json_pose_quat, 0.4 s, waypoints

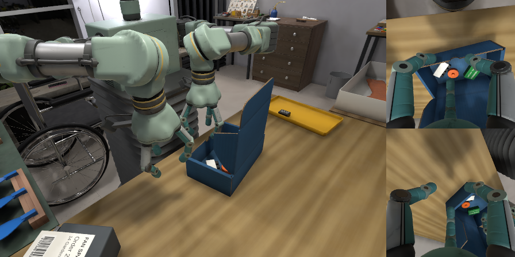R 475 -247 145, -6 13 -99, -34 93 14, 58, tips 0 -37 146, 32 18 147, -32 19 146. L 418 -60 109, 0 0 -100, -43 91 0, 59, tips 0 38 146, 33 -19 146, -32 -19 146. Base. Camera 806 -463 485, -61 56 -56, 70 71 -5
{"right": {"position": [0.475, -0.247, 0.145], "rotation": [0.016, 0.176, -0.982, -0.069], "gripper": 0.058, "thumb": [0.000, -0.037, 0.146], "index": [0.032, 0.018, 0.147], "middle": [-0.032, 0.019, 0.146]}, "left": {"position": [0.418, -0.060, 0.109], "rotation": [0.001, -0.218, 0.976, -0.001], "gripper": 0.059, "thumb": [0.000, 0.038, 0.146], "index": [0.033, -0.019, 0.146], "middle": [-0.032, -0.019, 0.146]}, "base": [0.000, 0.000, 0.000]}

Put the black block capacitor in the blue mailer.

{"right": {"position": [0.474, -0.246, 0.146], "gripper": 0.059}, "left": {"position": [0.384, 0.077, 0.110], "rotation": [0.001, -0.150, 0.989, -0.002], "gripper": 0.053, "thumb": [0.000, 0.037, 0.147], "index": [0.032, -0.018, 0.147], "middle": [-0.032, -0.019, 0.147]}}
